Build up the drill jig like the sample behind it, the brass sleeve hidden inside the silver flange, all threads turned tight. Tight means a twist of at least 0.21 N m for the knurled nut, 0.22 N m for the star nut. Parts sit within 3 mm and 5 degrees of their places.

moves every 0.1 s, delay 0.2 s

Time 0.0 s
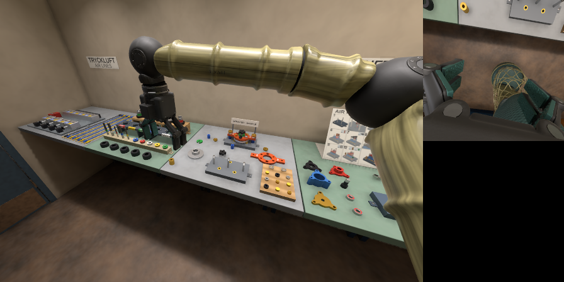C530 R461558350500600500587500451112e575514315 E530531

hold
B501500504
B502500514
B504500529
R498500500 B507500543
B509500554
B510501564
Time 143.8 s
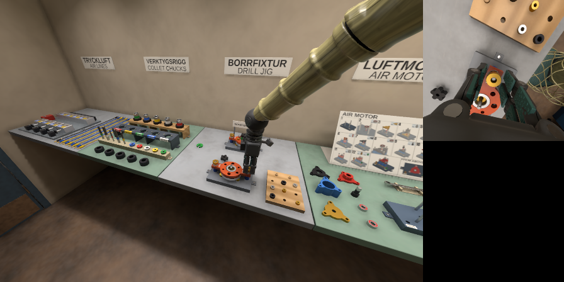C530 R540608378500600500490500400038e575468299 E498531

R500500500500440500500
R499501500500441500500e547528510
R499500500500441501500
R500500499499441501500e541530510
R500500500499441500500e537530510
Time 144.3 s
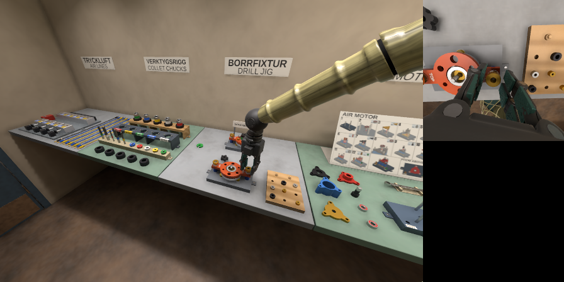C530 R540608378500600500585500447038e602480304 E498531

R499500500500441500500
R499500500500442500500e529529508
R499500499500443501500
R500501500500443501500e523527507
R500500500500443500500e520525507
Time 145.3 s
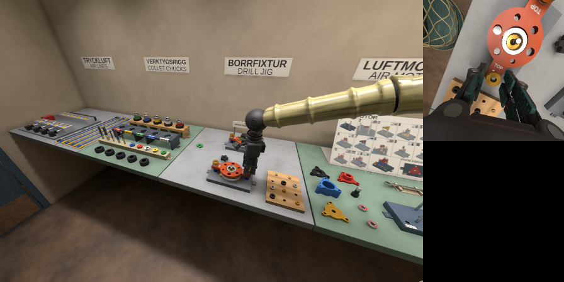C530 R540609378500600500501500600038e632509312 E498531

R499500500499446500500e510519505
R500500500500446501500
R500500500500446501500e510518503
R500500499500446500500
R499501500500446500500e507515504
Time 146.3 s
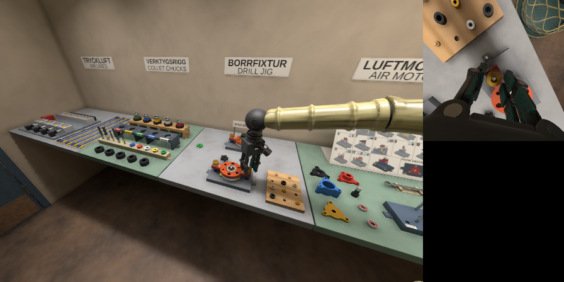C530 R541608378500600500409500459038e641527317 E498531

R499500499499470500500
R500500500499486500500
R499500500500497500485
hold
hold
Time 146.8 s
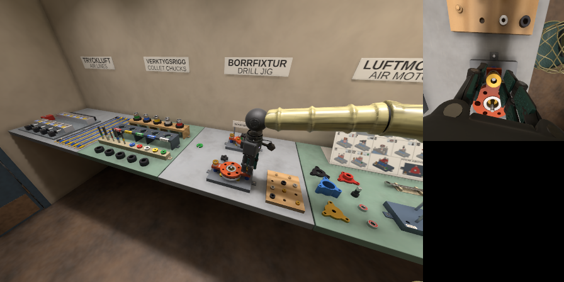C530 R540608378500600500443500418035e642531317 E498531

hold
R500500500500508500500
R500500500500522500493e499497499
R500500500500536500504
R500500500500545500500e496490498
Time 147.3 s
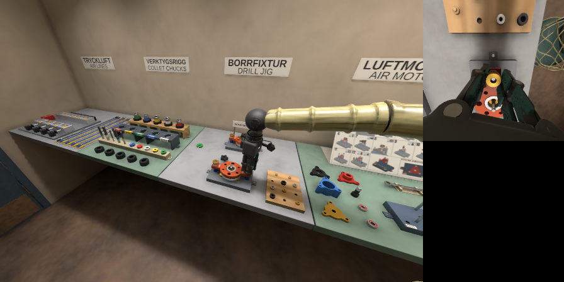C530 R540608378500600500436500423027e642531317 E498531

R500500500500550499500
R500500500500553499500e495488498
R500500501500554499500
R500500501500554499500e494486497
R500500501500554499500
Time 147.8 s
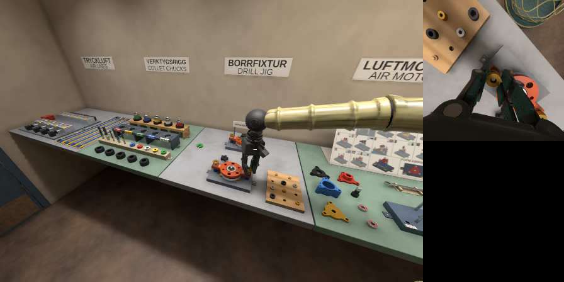C530 R540609378499600500401500510027e640524316 E498531

R501500501500554499500e492483496
R501500501500554499500
R501500501500555499500e490482496
R501500500500555498500
R501500500500554499500e488481496
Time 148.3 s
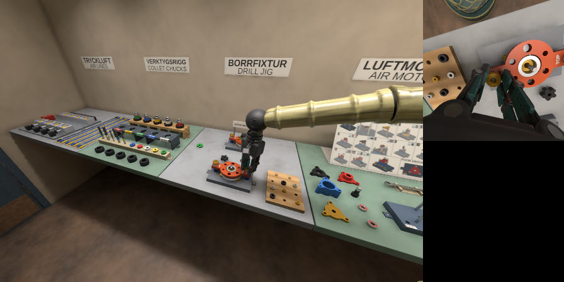C530 R540609378499600500446499584027e637517314 E498531

R501500500500554499500
R501500500499554499500e485479496
R501500500499554499500
R501500500499554499500e482477495
R501500500499555499500e480477495
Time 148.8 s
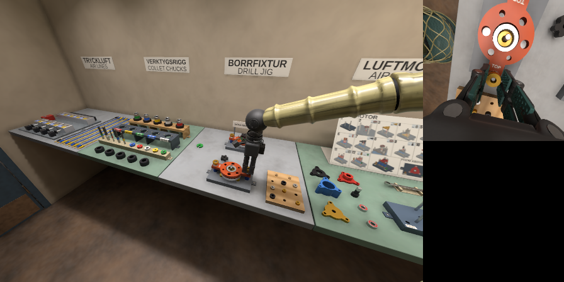C530 R540609378499600500543500590027e630507312 E498531

R501500499499557499500
R501500499500558499500e473472492
R501500499500559499500
R501500499499559499500e466470492
R500499499499559499500e462470492
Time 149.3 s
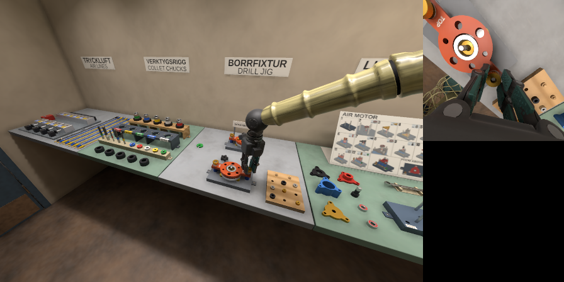C530 R540609378499600501600501508027e619494308 E498531

R500499499499560498500e458470492
R500499499499560498500
R500499499500560498500e450472491
R500499499500559498500
R500499500500559499500
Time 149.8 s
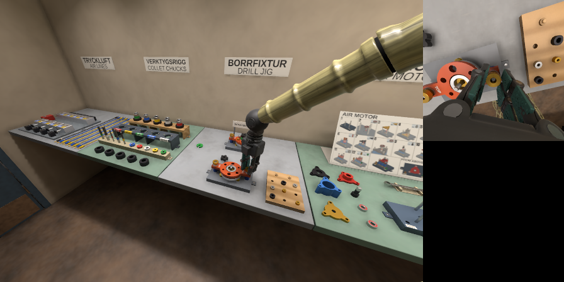C530 R540609378499600500552501415027e599478303 E498531

R500499500500558499500e446481492
R500499500500551499500
R500499500500540499500
R500499501500523499500
R500499501500508499500
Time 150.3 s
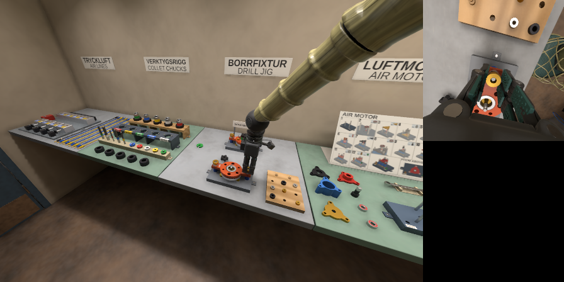C530 R540609378499600500455500411027e573467299 E498531

hold
R500499501500500500500
hold
R500499501500499500510
hold
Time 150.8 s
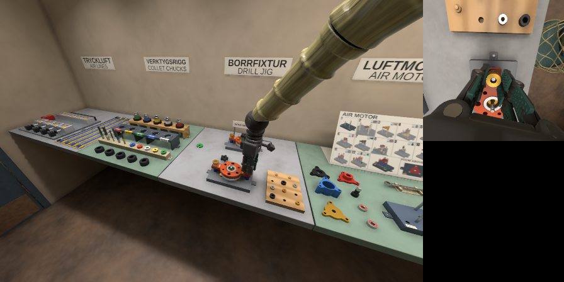C530 R540609378500600500442500418027e566466298 E498531

hold
hold
R499500499500498500500e505501500
R499500499500487500500e516503502
R500500500500472500500
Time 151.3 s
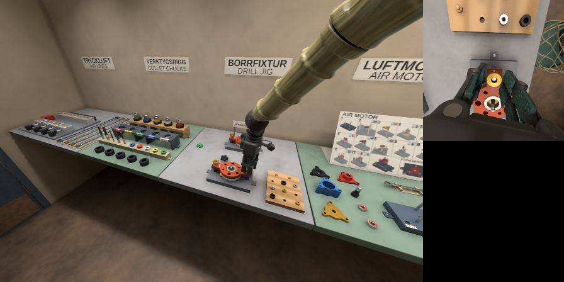C530 R540609378500600500443500418038e567466298 E498531

R500500500500457500500e539511506
R500501500500446500500
R500500500500441501500e553520508
R500500500500441501500e554524509
R500500500500441500500
